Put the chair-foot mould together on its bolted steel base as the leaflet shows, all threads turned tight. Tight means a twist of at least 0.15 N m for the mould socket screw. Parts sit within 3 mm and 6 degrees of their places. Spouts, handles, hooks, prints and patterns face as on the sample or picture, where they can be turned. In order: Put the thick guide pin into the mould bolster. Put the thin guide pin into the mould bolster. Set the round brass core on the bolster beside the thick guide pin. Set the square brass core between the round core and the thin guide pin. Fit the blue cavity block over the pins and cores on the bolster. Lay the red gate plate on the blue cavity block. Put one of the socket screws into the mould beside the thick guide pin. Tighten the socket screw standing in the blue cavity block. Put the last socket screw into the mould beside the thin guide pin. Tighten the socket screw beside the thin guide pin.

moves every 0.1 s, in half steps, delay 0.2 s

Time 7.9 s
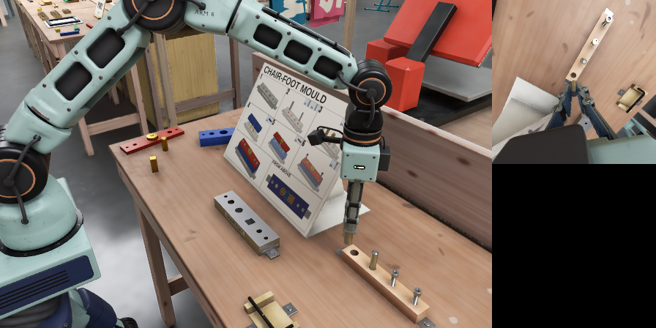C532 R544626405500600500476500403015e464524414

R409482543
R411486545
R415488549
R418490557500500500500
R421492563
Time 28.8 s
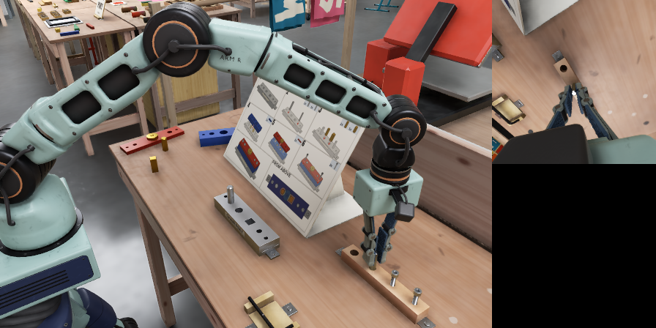C532 R558639391500600500596500527011e477537395

hold
hold
hold
hold
R500482500
R499460501
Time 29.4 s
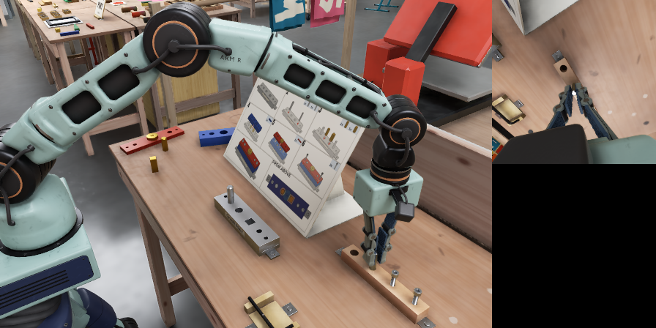C532 R558639391500600500596500527010e477537395

R483440509
R462436519
R437444531
R418462540
R411476545
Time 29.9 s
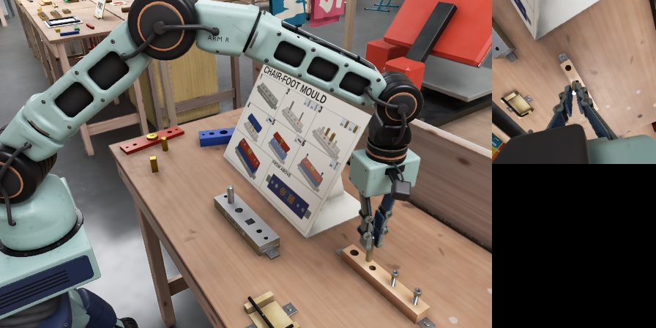C532 R552626394501600500596499527010e467525397

R406482549
R406490546
R405496548
R408504548
R408514548
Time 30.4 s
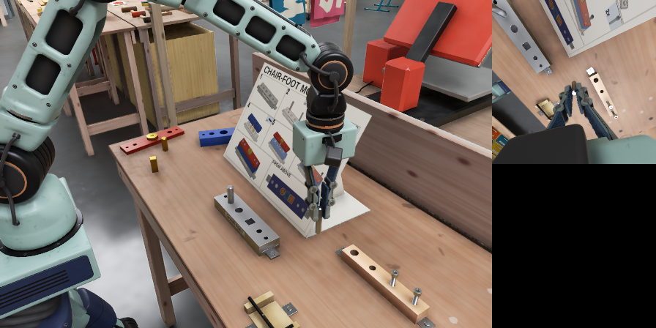C532 R527621406501600500596499527010e448508401

R416524542
R426534537
R451536525
R478532512
R494518503
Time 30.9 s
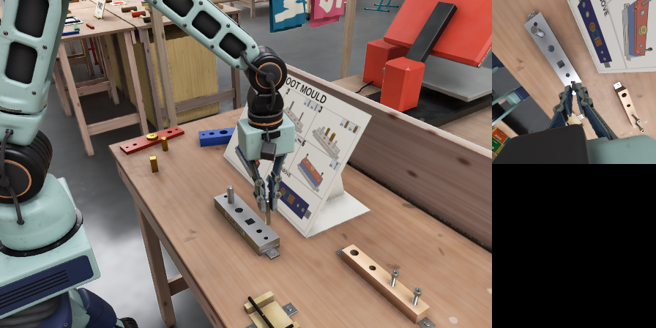C532 R504628418501600500596499527010e437503404

R500506500
hold
hold
R500502503
R500506506
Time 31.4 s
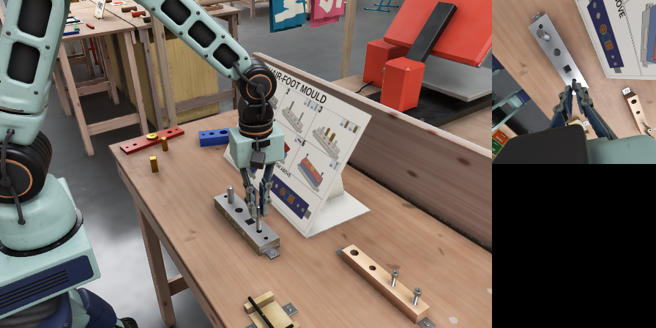C532 R503631419500600500596500527010e438504404

R500508506
R500506503
R500506500
R500508500
R500510500
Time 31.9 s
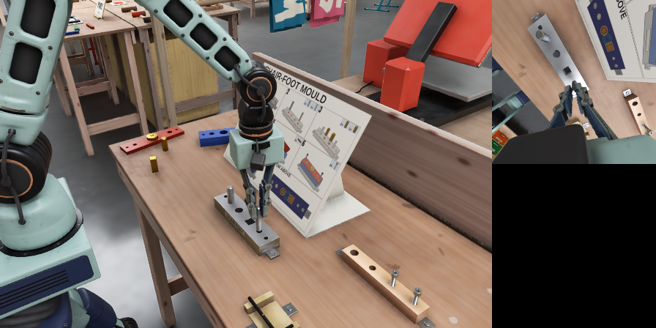C532 R503633419500600500596500527010e439504405

R500510500
R500516500
R500522500
R499526501
R499528501
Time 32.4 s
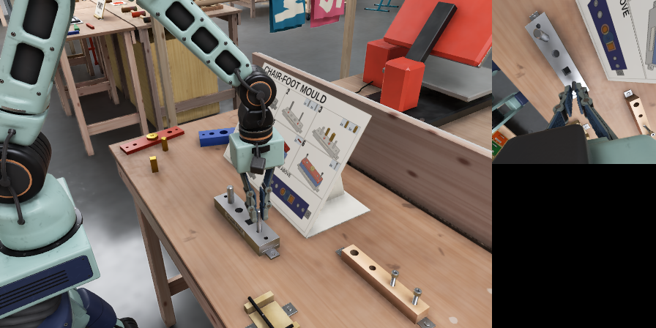C532 R503635419500600500596500527010e441505405

R499530501
R500530500
R500528500e514510511
R499526501
hold
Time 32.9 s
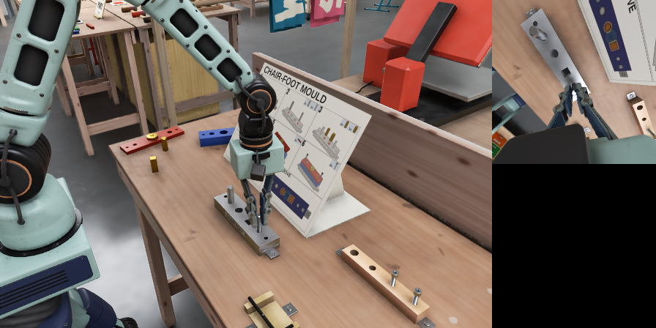C532 R503638419500600500596500527010e443506406

hold
R499530501
R499534501
hold
hold
R499522501
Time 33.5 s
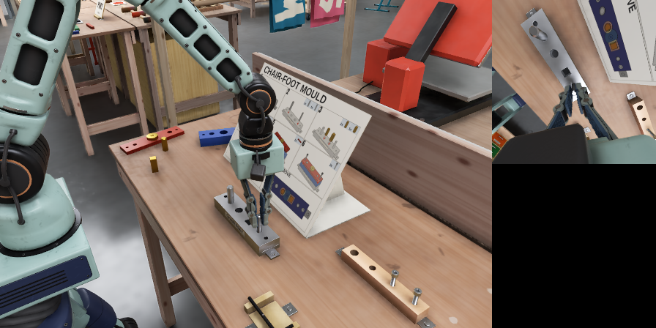C532 R503638419501600500596499527010e443506407

R499512501499500501512
R499510501
hold
R499500499
hold
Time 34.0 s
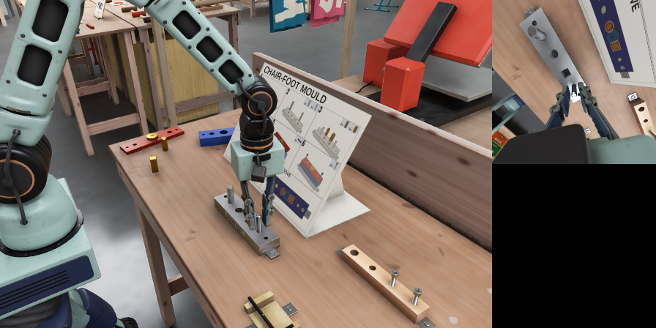C532 R503639420500600499596500527023e443507407

hold
R500478500
R499456501500500500512
R490440513
R481438532
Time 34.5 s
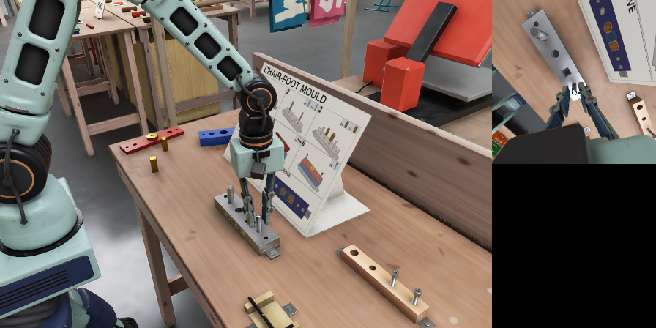C532 R502634419500600500596500527023e440505406

R465450557
R450470576
R444486585
R443494586501500501500
R441498588
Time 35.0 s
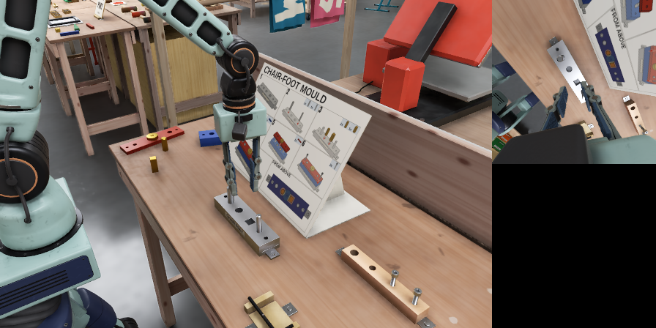C532 R492623435500600499596500527035e428500408

R441500588
R443502589
R444502585
R443502586
R443504586
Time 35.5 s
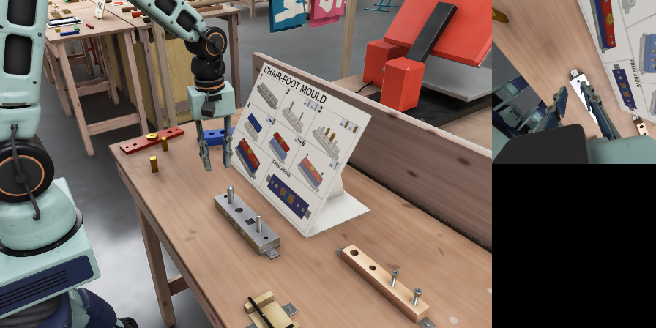C532 R477623457500600499596500527035e425500412

R443506589
R444506588
R443504589503500500500
R443504586
R443504586
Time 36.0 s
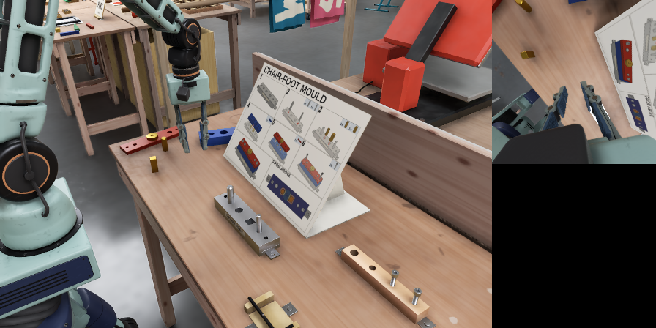C532 R460624484500600500596500527035e424503423

R441504588
R443506586
R443510586
R444514585
R444520585
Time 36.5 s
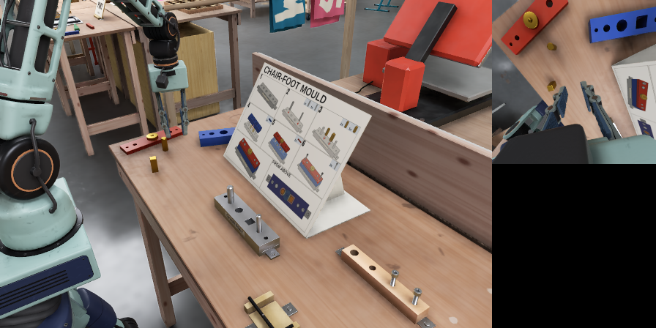C532 R444625507500600500596500527035e423509437

R451530578
R458540568
R473540540
R488534519
R497518506
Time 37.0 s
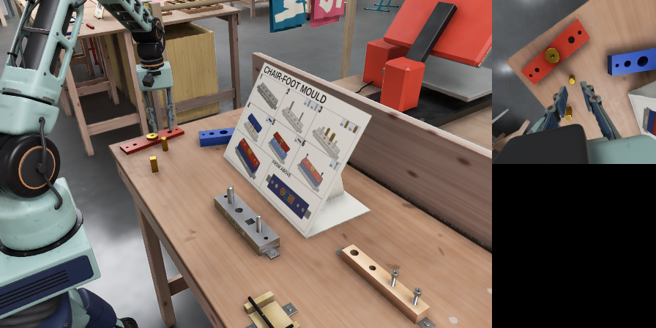C532 R431634526500600499596500527035e421519453

hold
hold
hold
hold
R501518496
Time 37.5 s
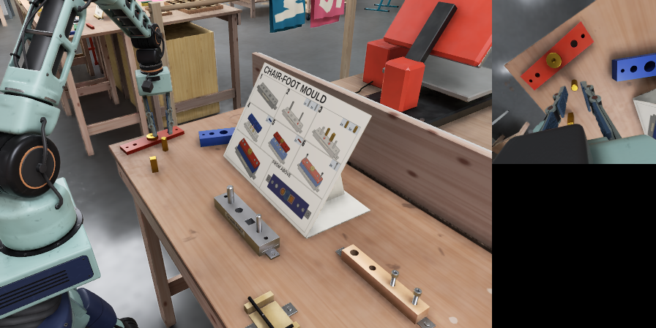C532 R431636527500600500596500527035e421520454

R503534494
R504540496
R501530499
R500516500
hold
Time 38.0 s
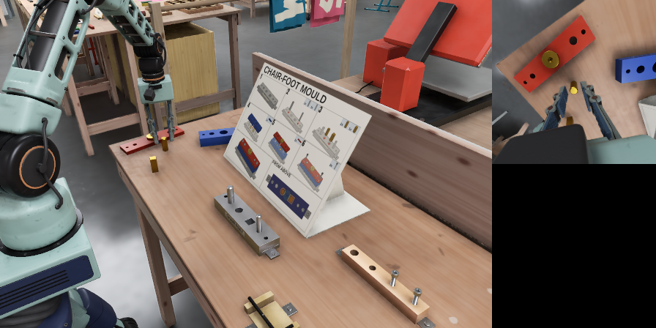C532 R432643526500600500596500527035e422522455

R500500500
R500500500500498500466
hold
hold
hold
hold
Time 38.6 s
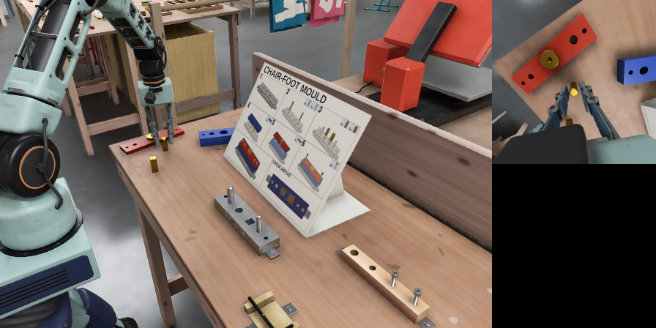C532 R431644526500600500596500528022e422523456

hold
hold
hold
R501482496
R508464488
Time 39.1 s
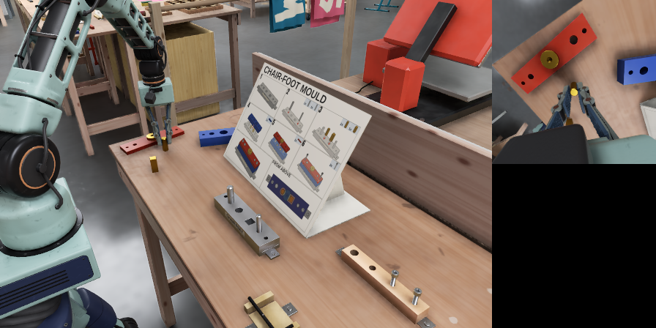C532 R431644526500600500596500528016e422523456

R523450464
R538446442
R549452428
R555462419
R557470414e500462439
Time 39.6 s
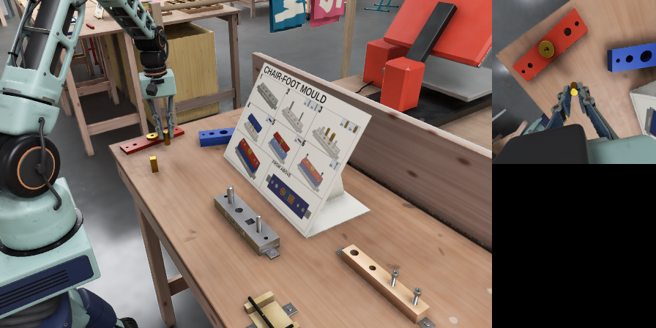C532 R436634519500600501596500528016e423515447

R559472412
R557478414
R557480414
R560482411
R560482411
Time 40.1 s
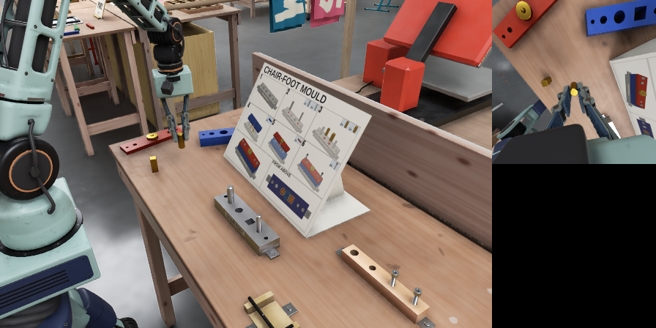C532 R453626493500600501596500528016e424504427

R559482412
R557482414
R559484412
R560484414
R559486412
